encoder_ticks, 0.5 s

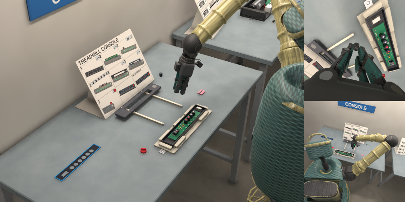R joints 156 43 21 132 -68 -45 28, 576 -245 126, 18 9 -98, -48 88 -1, 16. Torso joints 567. Base. Camera 136 1309 1171, 29 -77 -57, -94 -35 0
3826,2534,2287,3551,1270,1532,2364,16,567,0,0,2048

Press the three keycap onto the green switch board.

3714,2542,2443,3567,1315,1505,1988,0,567,0,0,2048
